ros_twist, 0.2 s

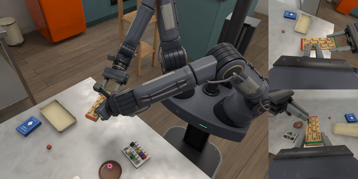R 407 -331 168, 83 17 -53, 17 -98 -5, 55. L 488 -290 191, -7 -73 -68, -99 -5 16, 15. Camera 819 145 799, -57 -44 -69, -62 78 0

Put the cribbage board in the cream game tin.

right_twist: {linear: {x: 0.017, y: -0.014, z: -0.010}, angular: {x: -0.03, y: -0.02, z: -0.17}}
right_gripper: {position: 0.045}
left_twist: {linear: {x: 0.012, y: 0.101, z: 0.124}, angular: {x: 0.00, y: 0.00, z: 0.00}}
left_gripper: {position: 0.015}
